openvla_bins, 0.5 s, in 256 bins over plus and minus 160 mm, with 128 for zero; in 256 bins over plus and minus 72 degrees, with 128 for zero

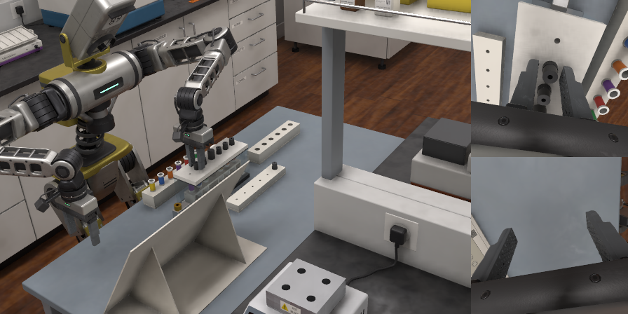R -387 197 1587, 6 86 51, -79 -27 55, 80. L -113 19 1815, 7 86 51, -80 -26 55, 26. Base. Camera 1071, -7 -86 -51

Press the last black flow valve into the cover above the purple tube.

128 128 128 128 128 128 187 134 108 120 128 128 128 60 128 128 128
